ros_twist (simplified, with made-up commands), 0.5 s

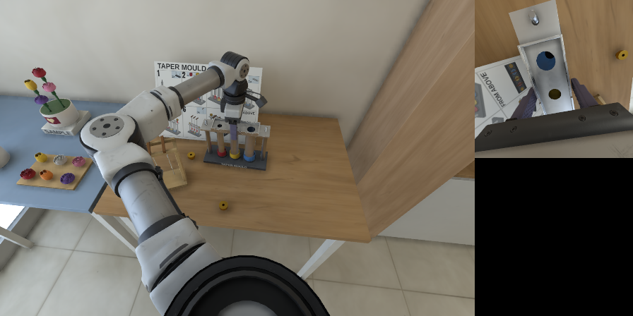R 811 71 938, -1 -1 -100, -100 6 1, 66. Base. Head 6 50. Camera 246 8 1457, 64 7 -77, 10 -99 0

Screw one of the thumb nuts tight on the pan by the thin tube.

twist: {linear: {x: -0.001, y: 0.009, z: 0.058}, angular: {x: 0.00, y: 0.00, z: 0.10}}
gripper: {position: 0.066}
cmd_vel: {linear: {x: 0.000, y: 0.000}, angular: {z: 0.000}}
head: {pan: 0.00, tilt: 0.00}
